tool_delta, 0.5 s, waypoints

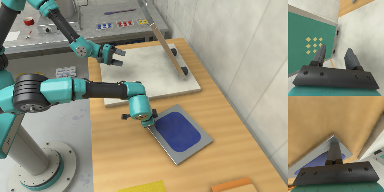R 29 753 543, 25 90 36, -21 -31 93, 0. L -122 616 850, 96 27 -10, -28 96 -7, 55. Camera 784, 0 73 68, 100 0 0

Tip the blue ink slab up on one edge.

R513527517500500500501 L500500500
